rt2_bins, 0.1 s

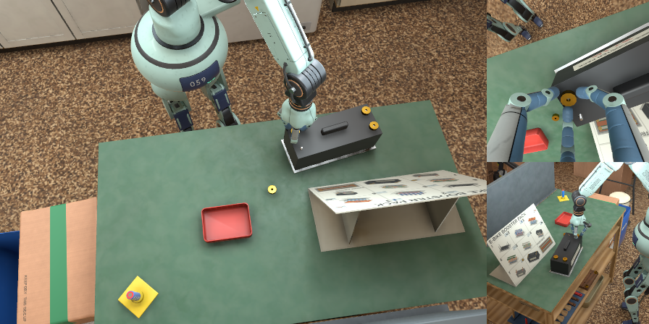R 469 127 121, 0 1 -100, 94 34 1, 31, tips 0 -24 147, 20 12 147, -20 12 147. Base. Camera 850 -241 1097, -35 18 -92, 51 86 -3

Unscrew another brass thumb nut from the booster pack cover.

0 128 128 128 128 128 83 200 128 128 128 128 128 128 128 128 128 128 128 128
